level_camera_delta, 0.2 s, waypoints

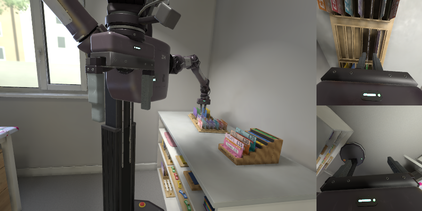R -58 63 286, 0 100 0, -55 0 -84, 110. L 424 312 1396, 0 100 0, -100 0 2, 20. Base. Camera 1198, 1 19 98, 100 -4 0

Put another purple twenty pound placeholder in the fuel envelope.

R500500500 L500501501500500500500 B500500500
